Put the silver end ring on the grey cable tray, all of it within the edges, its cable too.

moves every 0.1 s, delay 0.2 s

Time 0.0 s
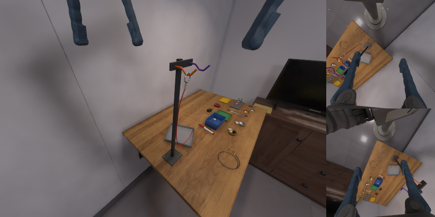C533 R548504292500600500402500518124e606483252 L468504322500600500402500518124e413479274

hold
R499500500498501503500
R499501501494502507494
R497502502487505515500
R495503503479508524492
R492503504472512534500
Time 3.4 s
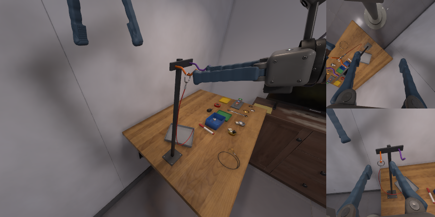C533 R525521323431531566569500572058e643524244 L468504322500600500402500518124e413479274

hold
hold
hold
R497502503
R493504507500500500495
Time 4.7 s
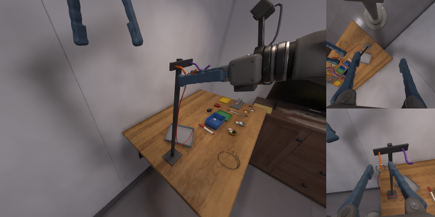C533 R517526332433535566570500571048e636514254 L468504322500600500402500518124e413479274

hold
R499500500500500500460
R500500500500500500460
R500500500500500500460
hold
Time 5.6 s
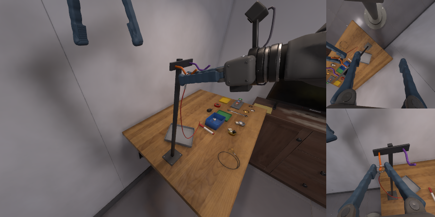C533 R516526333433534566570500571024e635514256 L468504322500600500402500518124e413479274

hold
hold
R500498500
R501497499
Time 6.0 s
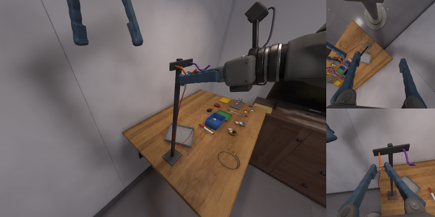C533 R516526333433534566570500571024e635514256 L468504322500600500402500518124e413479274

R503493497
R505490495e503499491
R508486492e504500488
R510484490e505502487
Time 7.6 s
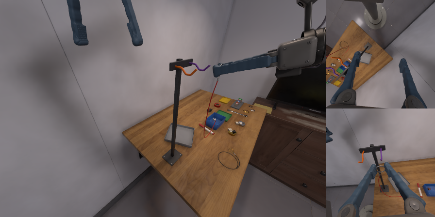C533 R542522338430539561566500575024e645529247 L468504322500600500402500518124e413479274

R506533557496491493500
R496534560496491493500
R485535559495490493500
R476535556495490492500
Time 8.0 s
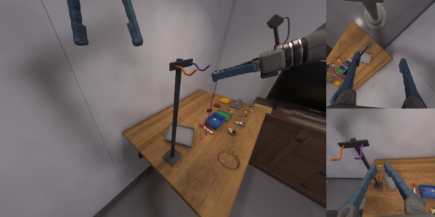C533 R548532355428546551558500581024e642529256 L468504322500600500402500518124e413479274

R466534550496490492500e459488559
R457532545496490492500
R449530541497490491500
R446529538497490491500
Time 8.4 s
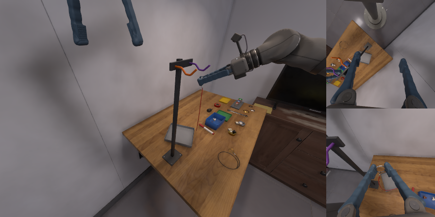C533 R540543373427555539548501588024e632526275 L468504322500600500402500518124e413479274

R448526534498491492500
R454523529498492493500
R465517521499494495500
R476512515499496496500
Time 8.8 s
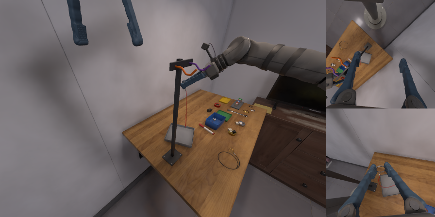C533 R523552385428564528537500593024e614524294 L468504322500600500402500518124e413479274

R487506508
hold
hold
R499500500
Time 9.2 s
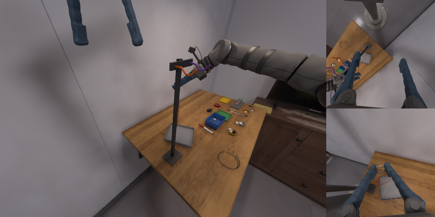C533 R515556390430567524533500595024e602524302 L468504322500600500402500518124e413479274

hold
hold
R500500500
hold
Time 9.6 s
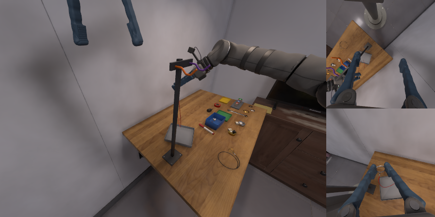C533 R515556390430567524533500595024e602524303 L468504322500600500402500518124e413479274

R500501500
R500505500499500499500
R500512500499500497500
R500524500497500492500
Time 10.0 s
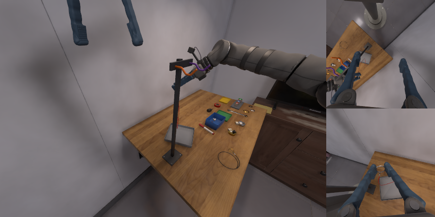C533 R515556390430567524533500595024e602525303 L468504322500600500402500518124e413479274

R499536500496500488500
R499548500495500484500
R499556499494500481500e472496511
R500561499493501480500e467497513
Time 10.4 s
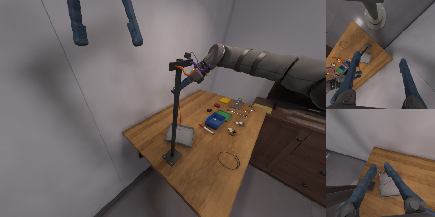C533 R515564390436574522532500595024e600525304 L468504322500600500402500518124e413479274

R500562499493501479500
R500563499493500478500
R500563499493500478500
R500562499494500480500
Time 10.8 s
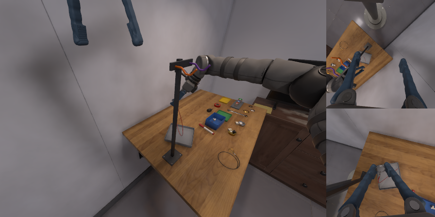C533 R515584390454587516533501594024e590524308 L468504322500600500402500518124e413479274

R500562500495500482500
R499562500496500487500
R498562500497500491500
R498562500
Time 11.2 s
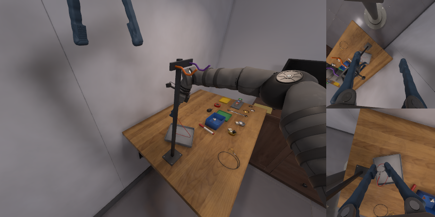C533 R514605390474596509533500595024e577528313 L468504322500600500402500518124e413479274

R498562500500500497500
R498561500
R497559500
R497553500
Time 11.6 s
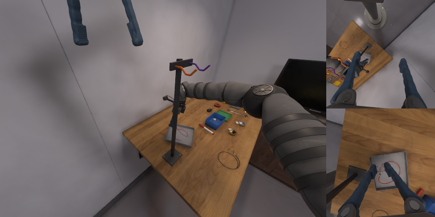C533 R514625390480598507533500595024e571538317 L468504322500600500402500518124e413479274

R498546500
R498536500
R499528500
R499519500
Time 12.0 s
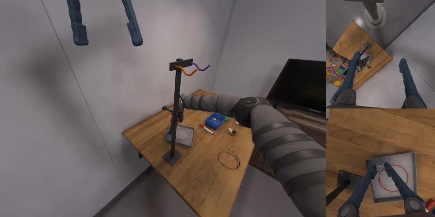C533 R513642390480598507532500595024e569549319 L468504322500600500402500518124e413479274

R500512500
R499506500
hold
hold
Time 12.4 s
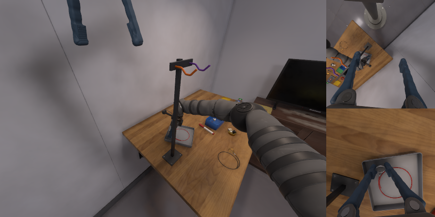C533 R513648390480598507533500595024e568554320 L468504322500600500402500518124e413479274

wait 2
R501500500500500501522
hold
R502496500499500500500e500494500
R501490499
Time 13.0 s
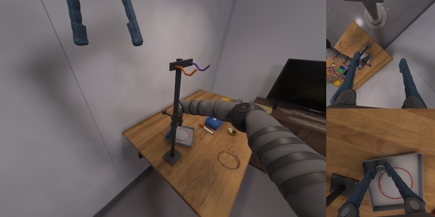C533 R513649390480598507533500595024e568555320 L468504322500600500402500518124e413479274

R500477500
R500466500500500500507
R502454500
R503446500500500500509
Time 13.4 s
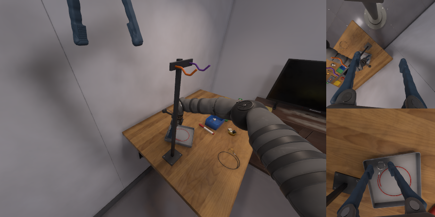C533 R513645390480598506533500595051e568552320 L468504322500600500402500518124e413479274

R503441500
R504440500500500500504
R503451500
R503464499
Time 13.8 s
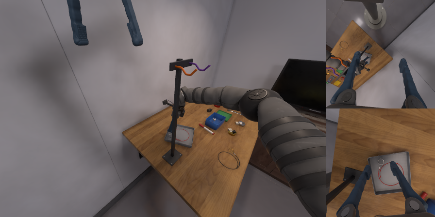C533 R514627390480598507533500595066e570542318 L468504322500600500402500518124e413479274

R501480500
R501490500
hold
hold
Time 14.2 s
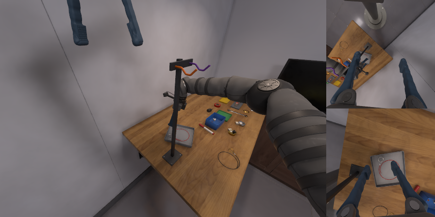C533 R515616390480598507533500595066e571534316 L468504322500600500402500518124e413479274

hold
hold
hold
hold
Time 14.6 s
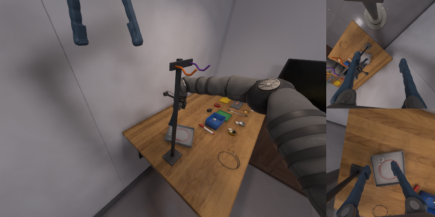C533 R515615390480598507533500595066e571534316 L468504322500600500402500518124e413479274

hold
hold
hold
hold
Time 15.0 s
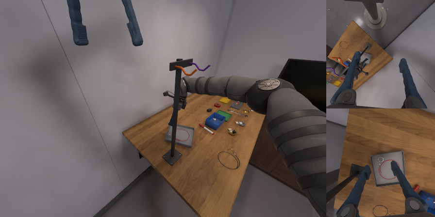C533 R515615390480598507533500595066e571534316 L468504322500600500402500518124e413479274

done
